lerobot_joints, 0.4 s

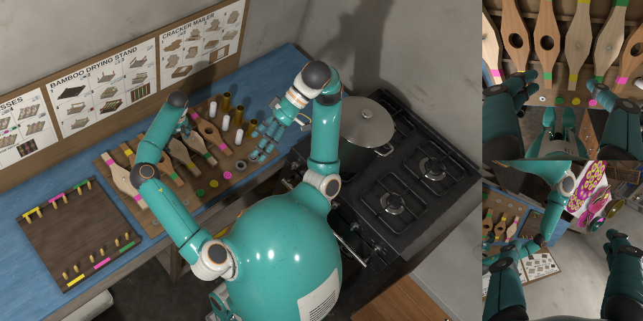R joints 169 53 -51 79 -37 93 154, 185 36 635, 0 67 -75, -64 58 51, 126, tips 0 -75 146, 12 74 147, -12 74 147. L joints 125 37 -79 69 -77 95 -29, 571 18 171, -1 1 -100, 3 -100 -1, 75, tips 0 46 145, 12 -45 147, -12 -45 147. Torso joints 397. Base. Camera -240 604 1600, 35 -43 -83, -62 -77 13
{"right_j1.pos": 169.3, "right_j2.pos": 52.6, "right_j3.pos": -50.5, "right_j4.pos": 78.8, "right_j5.pos": -36.6, "right_j6.pos": 93.0, "right_j7.pos": 154.1, "right_grip.pos": 100, "right_thumb_x.pos": 0.0, "right_thumb_y.pos": -74.9, "right_thumb_z.pos": 145.6, "right_index_x.pos": 11.5, "right_index_y.pos": 73.7, "right_index_z.pos": 146.7, "right_middle_x.pos": -11.5, "right_middle_y.pos": 73.7, "right_middle_z.pos": 146.7, "left_j1.pos": 124.6, "left_j2.pos": 37.0, "left_j3.pos": -78.6, "left_j4.pos": 69.1, "left_j5.pos": -77.2, "left_j6.pos": 94.8, "left_j7.pos": -28.5, "left_grip.pos": 59, "left_thumb_x.pos": 0.0, "left_thumb_y.pos": 46.4, "left_thumb_z.pos": 145.2, "left_index_x.pos": 11.5, "left_index_y.pos": -45.4, "left_index_z.pos": 146.6, "left_middle_x.pos": -11.5, "left_middle_y.pos": -45.4, "left_middle_z.pos": 146.6, "t1.pos": 397.2, "forward.pos": 0.0, "left.pos": 0.0, "turn_left.pos": 0.0}

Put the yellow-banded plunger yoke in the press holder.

{"right_j1.pos": 170.0, "right_j2.pos": 52.1, "right_j3.pos": -50.6, "right_j4.pos": 78.7, "right_j5.pos": -36.6, "right_j6.pos": 92.8, "right_j7.pos": 154.5, "right_grip.pos": 100, "right_thumb_x.pos": 0.0, "right_thumb_y.pos": -74.9, "right_thumb_z.pos": 145.6, "right_index_x.pos": 11.5, "right_index_y.pos": 73.6, "right_index_z.pos": 146.8, "right_middle_x.pos": -11.5, "right_middle_y.pos": 73.6, "right_middle_z.pos": 146.8, "left_j1.pos": 124.6, "left_j2.pos": 37.9, "left_j3.pos": -78.4, "left_j4.pos": 70.7, "left_j5.pos": -77.1, "left_j6.pos": 94.6, "left_j7.pos": -27.8, "left_grip.pos": 60, "left_thumb_x.pos": 0.0, "left_thumb_y.pos": 46.4, "left_thumb_z.pos": 145.1, "left_index_x.pos": 11.5, "left_index_y.pos": -45.9, "left_index_z.pos": 146.5, "left_middle_x.pos": -11.5, "left_middle_y.pos": -45.9, "left_middle_z.pos": 146.5, "t1.pos": 397.3, "forward.pos": 46.6, "left.pos": -30.9, "turn_left.pos": -1.3}
